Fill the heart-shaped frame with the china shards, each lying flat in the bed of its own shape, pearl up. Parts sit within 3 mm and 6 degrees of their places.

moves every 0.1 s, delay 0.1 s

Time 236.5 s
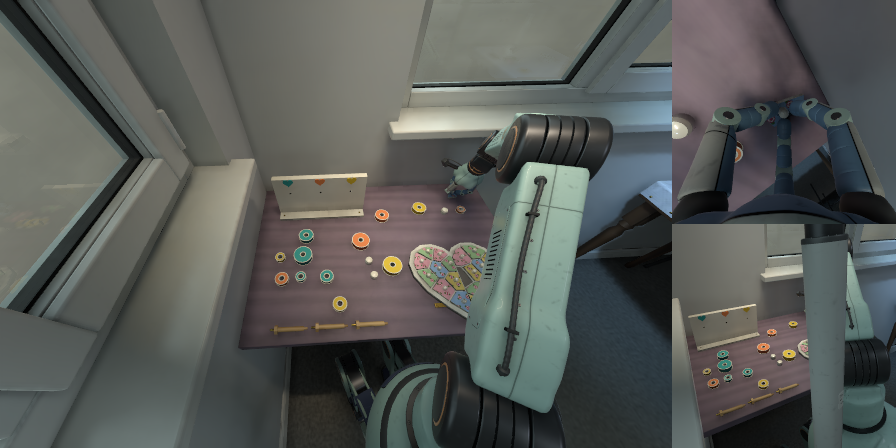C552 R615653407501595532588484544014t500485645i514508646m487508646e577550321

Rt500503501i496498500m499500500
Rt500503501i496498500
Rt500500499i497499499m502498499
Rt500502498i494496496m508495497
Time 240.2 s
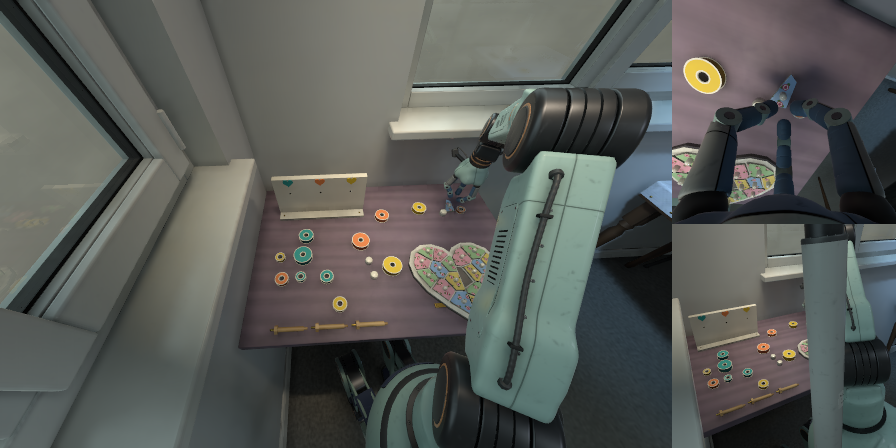C552 R607641389500600506597501477017t500483647i514508646m486508646e571540315

R500504501497509500500
R500504500499503500500
R500503500
hold
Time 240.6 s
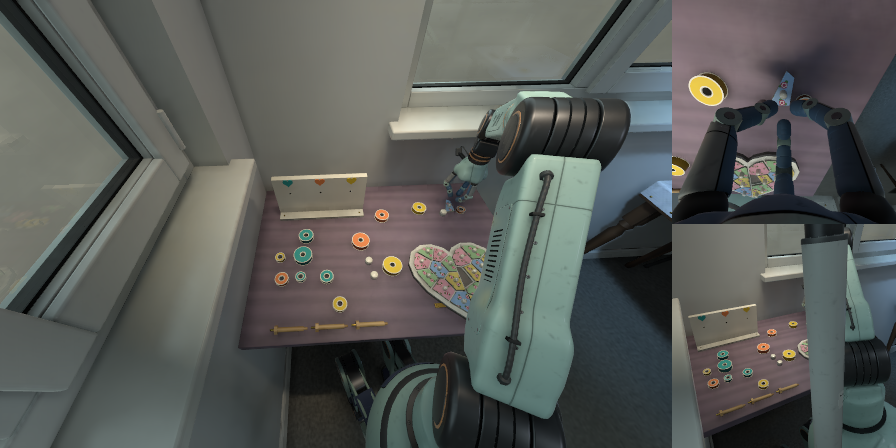C552 R607642389500600500592500462017t500483647i514508646m486508646e572543318

hold
hold
R500509501
R499517502
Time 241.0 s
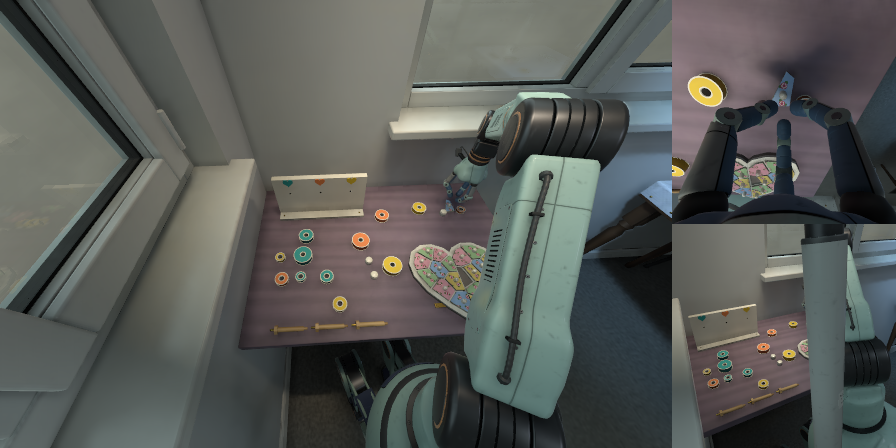C552 R607642389500600500592500462017t500483647i514508646m486508646e572543318

R499522501
R500521501
R500518500
R500512500
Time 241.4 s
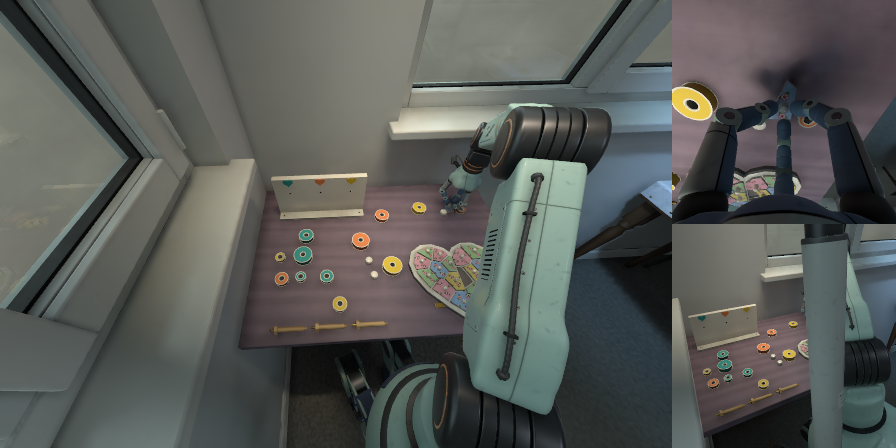C552 R607652389500600500592500462017t500483647i514508646m486508646e573547320

R500506500
R500502500
Rm500500501
Ri501500501
Rt500505500i497498501m503498501
Rm503498501
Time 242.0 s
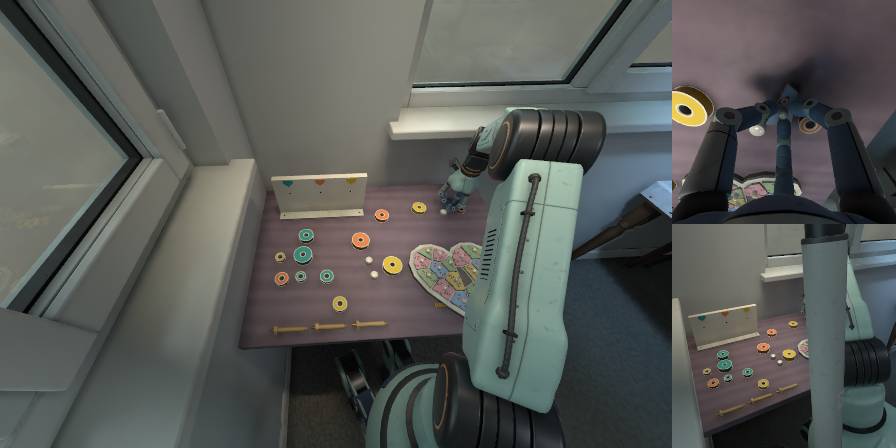C552 R607654390500600500592500462016t500483647i514508646m486508646e573549321

Rt500505500i495498500m504498500
Rt500501500i495497500m505497500
Ri495497500m501500500
Rt500504498i497498498m503498498
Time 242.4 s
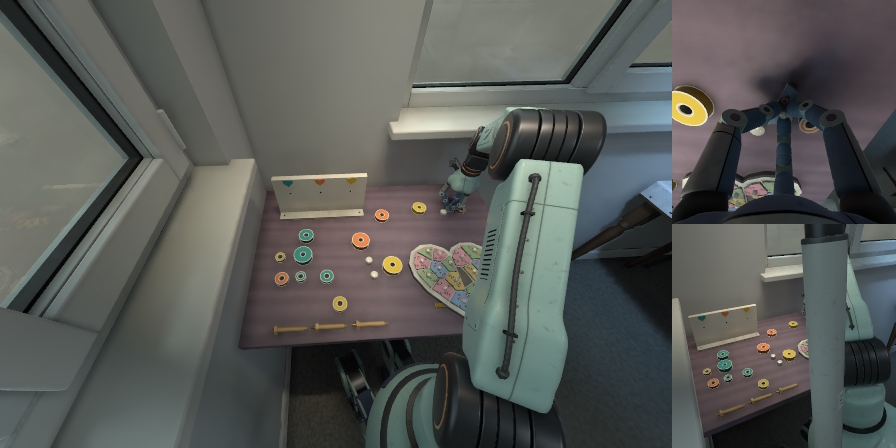C552 R607653390500600500592500462009t500487647i510506647m489506647e573548321

Rt500508497i494497496m507496496
Rt500510495i491495494m511494494
R500501500
R500493500
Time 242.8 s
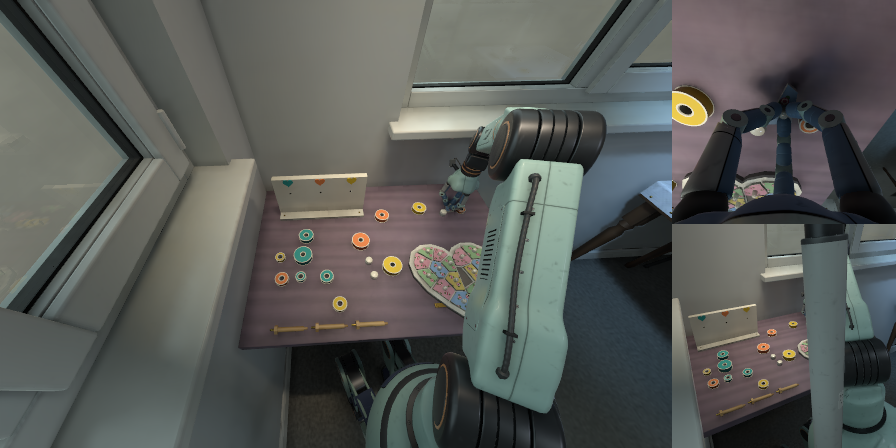C552 R607653390500600500592500462007t500489647i510506647m489506646e573548321

R500483498t500508496
R498473488500498500500
R496471476500496500500
R495480463500494500500
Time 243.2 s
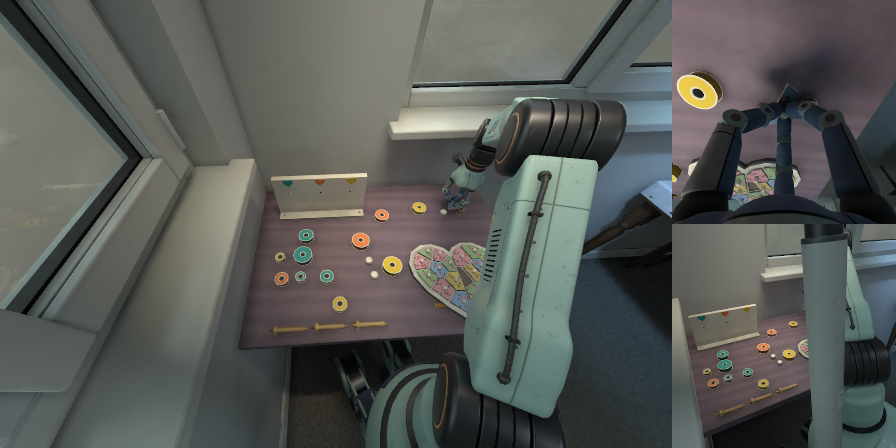C552 R606645386500600500593500464007t500489647i510506647m489506647e572544318

R493491454499493500500
R492497449499492500500
R492500448499491500500
R493500449499491500500
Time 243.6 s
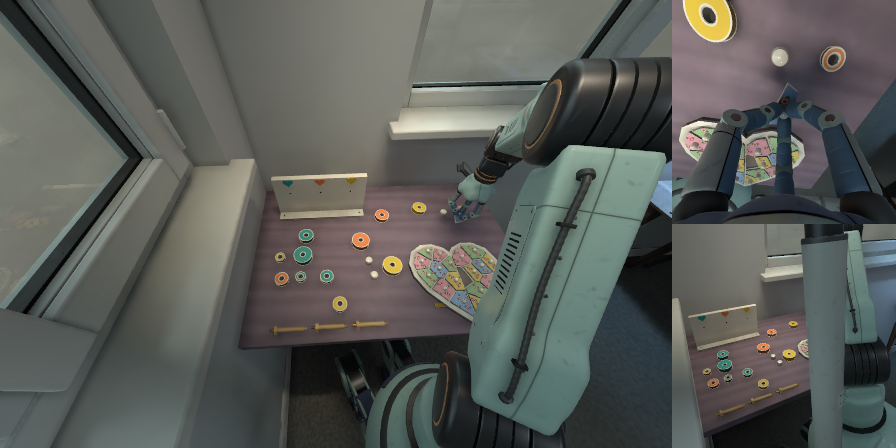C552 R603641366500600501597500474007t500489647i510506647m489506647e567530306

R493500449499491500500
R493500450500491500500
R492500450499491500500
R492500449499492500500
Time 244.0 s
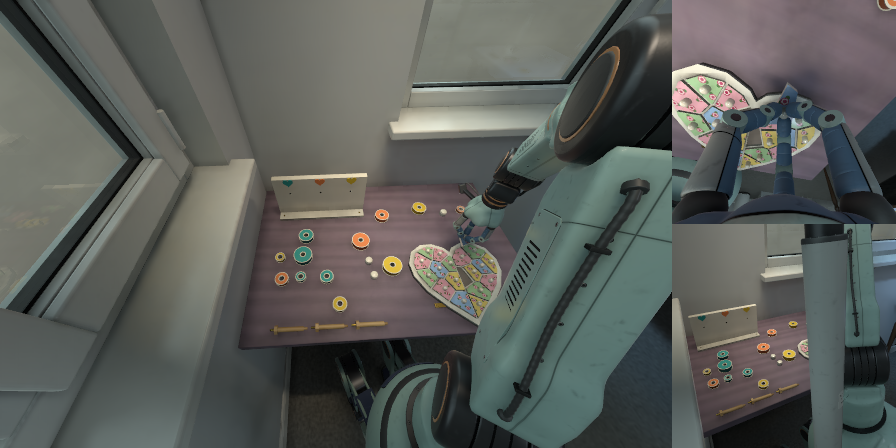C552 R599642341500600501599500490007t500489647i510506647m489506647e561518291

R492501451499493500500
R494503457499495500500
R495506465499496500500
R497510477
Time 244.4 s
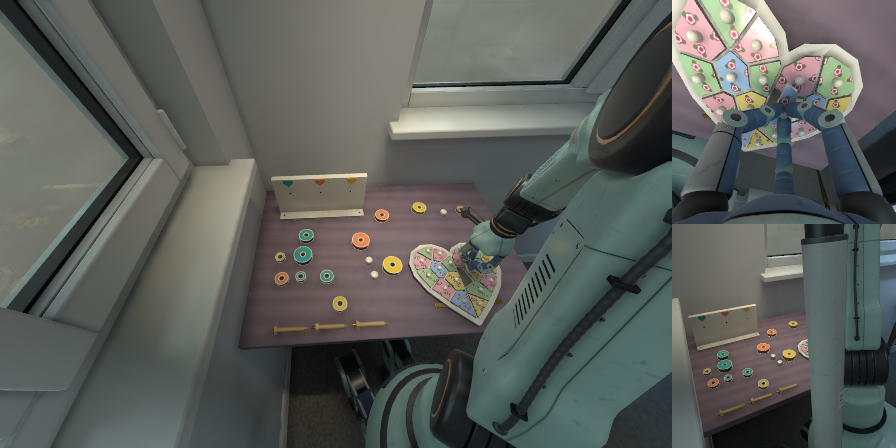C552 R596642324501600501600499497007t500489647i510506647m489506647e557514283

R498513488499499501500
R500511495
R500507499
R500505500
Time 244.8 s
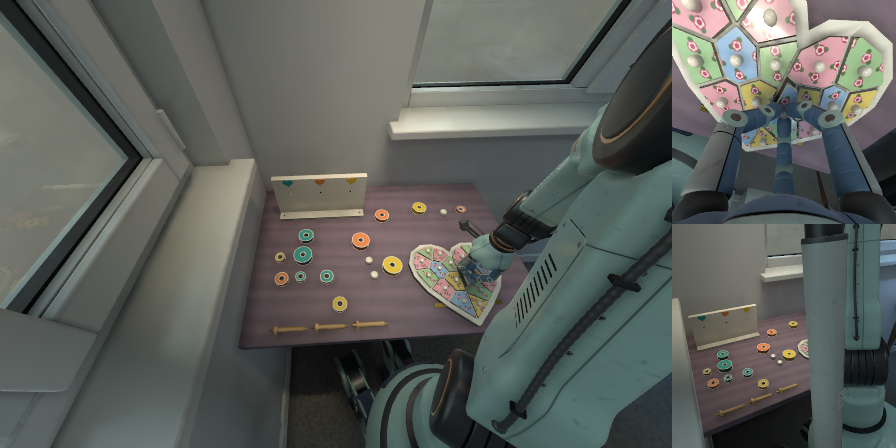C552 R595647319500600500600500499007t500489647i510506647m489506647e558514283

hold
R500502501
Ri490495494m510493494
R500500500
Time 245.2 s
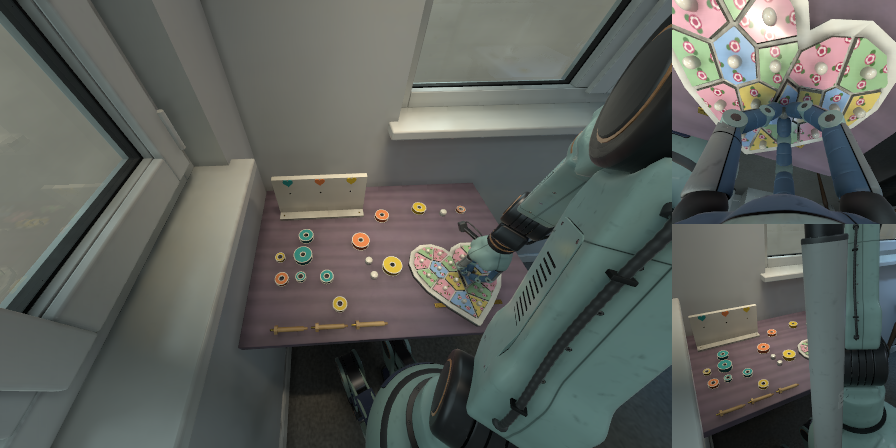C552 R595648319499600500600501499007t500489647i510506646m489506647e559514284

hold
hold
hold
R499502500
R499504500
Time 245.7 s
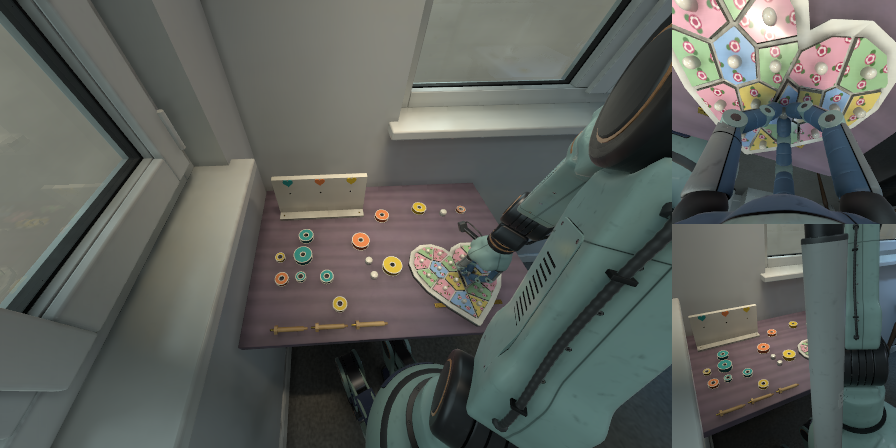C552 R595649319500600500600500499007t500489647i509506646m489506647e559515285

R499505500
R500505500
R500505500
R500504500
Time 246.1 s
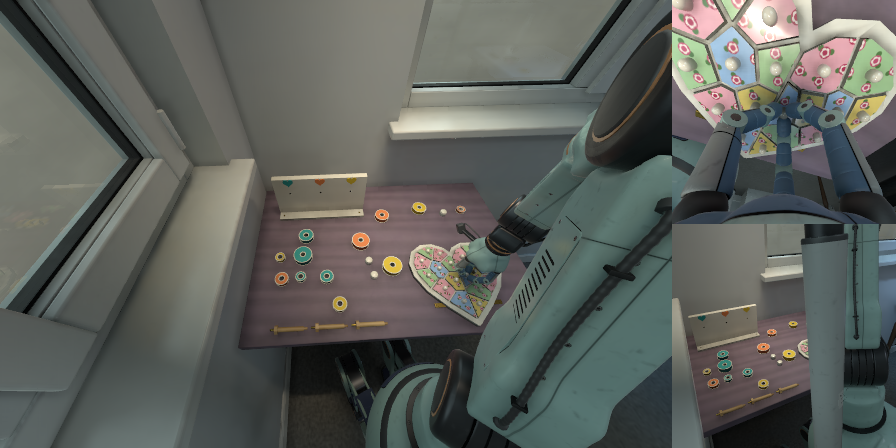C552 R595650319500600500600500499007t500489647i509506646m489506647e560515286

R500503500
R500503500
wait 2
Rt500504499i495498498m505496498
R500502500t500501500i500500501m501500500
Rt500498500i502501500m498501500
Rt500496500i504502500m496502500
hold
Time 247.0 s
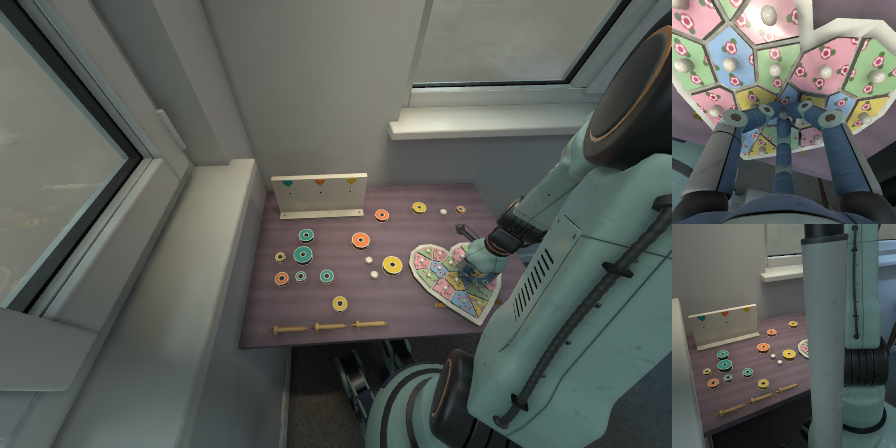C552 R595651319500600500600500499009t500487647i510506646m489506646e560516287

hold
R499501500t500498500i503502501m497502501
Ri503502501
Rt500497500i503502501m497502501
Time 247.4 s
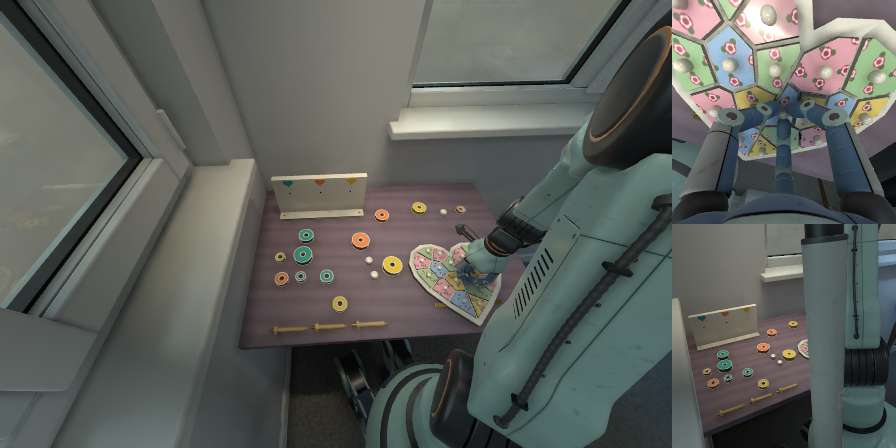C552 R595651319500600500600500499013t500485647i512507645m487507645e560516287

R500499500
R500494500i503501501m497501501
R500486500t500498500i501500500m500500501
R500479499t500500501
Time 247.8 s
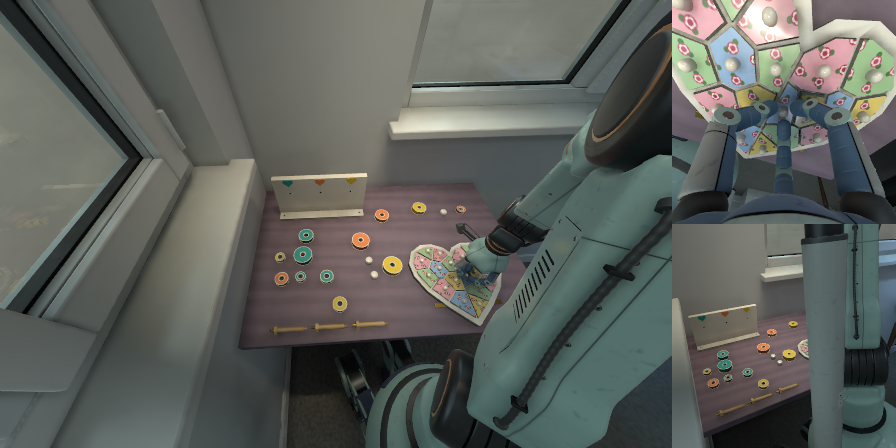C552 R595650319500600500600500499019t500483646i514509646m484509646e560515286

R500476500t500501500
R500481500t500501500
hold
R500498500500500500500
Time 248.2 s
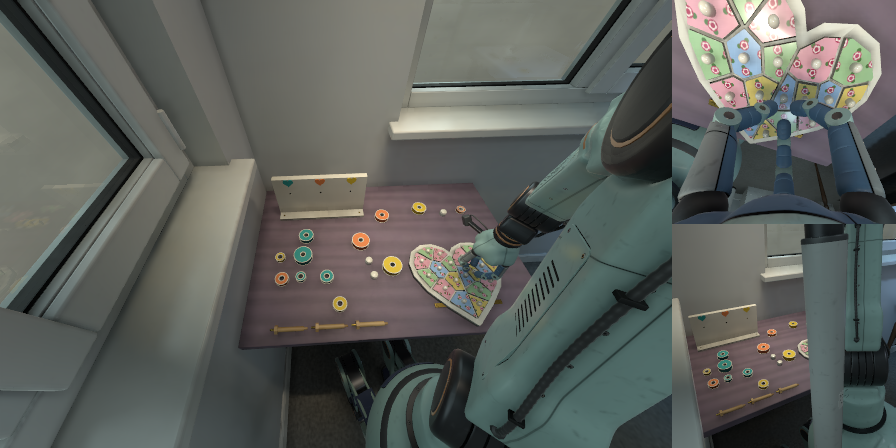C552 R595641319500600500600500499017t500483647i514508646m485508647e555512279

Ri500500501
hold
R500495500t500488500i510506500m490506500
R500486500t500479500i518510500m482510500
R500475500
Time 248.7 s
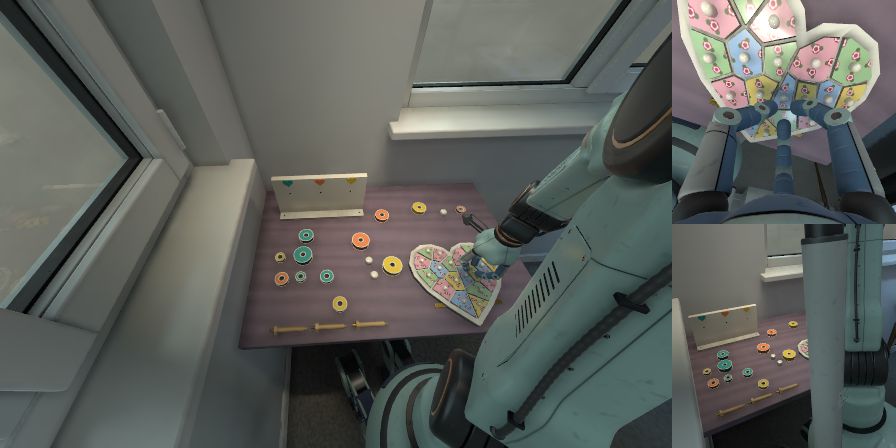C552 R595640319500600500600500499021t500481647i516509647m484509647e555512278

R500464500
R500462500
R500468499
R500479500
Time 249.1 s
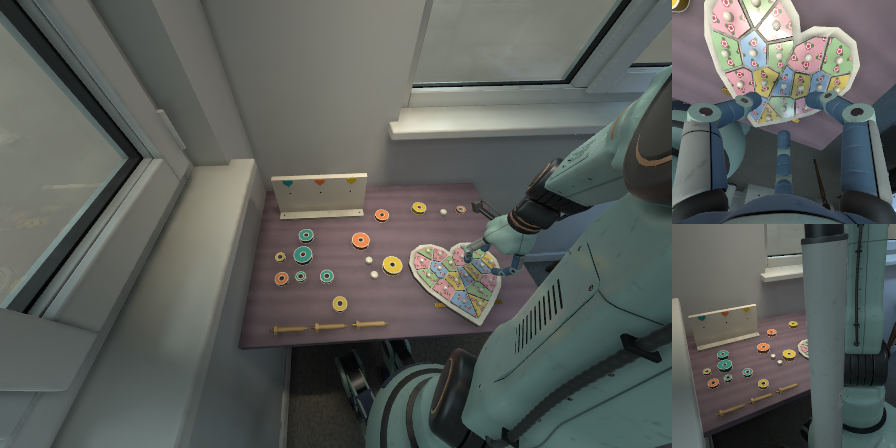C552 R595627319500600500600500499058t500463647i532518647m468518647e549509270

R500491500
hold
hold
hold
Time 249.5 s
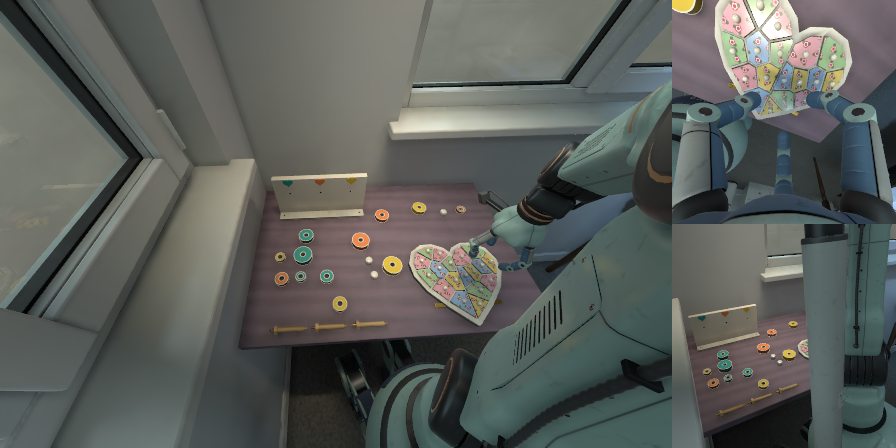C552 R595621319500600500600500499059t500462647i532518647m467518647e546508266

hold
hold
hold
hold
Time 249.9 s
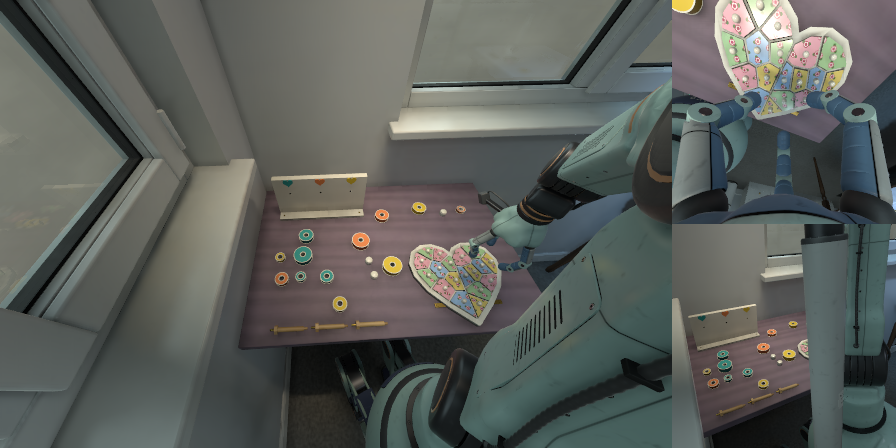C552 R595621319500600500600500499059t500462647i532518647m467518647e546508267

hold
hold
hold
hold
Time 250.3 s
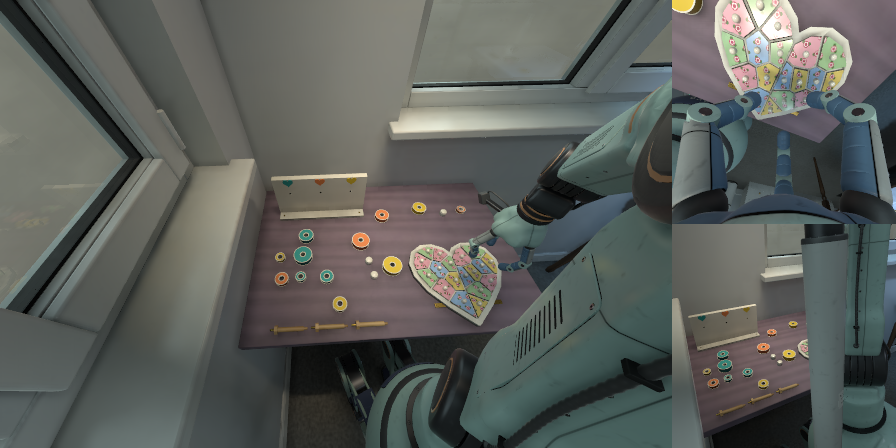C552 R595621319500600500600500499059t500462647i532518647m467518647e546508267

done
